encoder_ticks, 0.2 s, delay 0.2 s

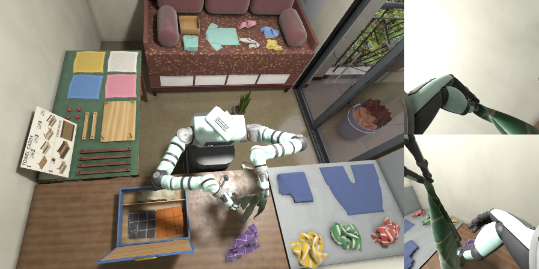R joints 98 54 -43 106 103 -73 107, 518 23 403, -13 76 -64, 99 17 0, 42, tips 12 12 104, 18 66 106, 4 67 105. L joints 145 67 -81 111 98 -109 107, 530 127 516, 58 18 -79, -81 0 -59, 0, tips 9 -34 104, 16 -40 105, 3 -39 106. Torso joints 164. Base. Camera 714 -291 1580, -44 13 -89, 10 99 9
3168,2665,1559,3258,3218,1217,3268,42,12,12,104,18,66,106,4,67,105,3693,2809,1124,3312,3167,810,3270,0,9,-34,104,16,-40,105,3,-39,106,164,0,0,2048

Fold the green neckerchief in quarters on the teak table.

3169,2661,1557,3256,3215,1217,3269,43,12,11,104,18,66,106,4,67,105,3693,2809,1124,3312,3167,810,3270,0,14,-51,98,16,-30,100,4,-33,102,164,0,0,2048
